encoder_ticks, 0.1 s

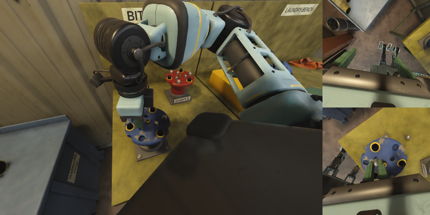R joints 144 44 -92 129 -70 90 -139, 375 -158 172, 1 0 -100, 69 -72 1, 13. L joints 36 134 36 113 -33 101 -138, 315 296 384, 0 0 -100, 0 -100 0, 110. Torso joints 336. Base. Head -47 46. Camera 192 -59 437, 48 -51 -72, -73 -68 0
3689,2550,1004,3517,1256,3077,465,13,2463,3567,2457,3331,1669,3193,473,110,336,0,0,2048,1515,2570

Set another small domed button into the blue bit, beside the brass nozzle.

3687,2551,1003,3518,1252,3076,464,0,2463,3567,2457,3331,1669,3193,473,110,336,0,0,2048,1515,2570
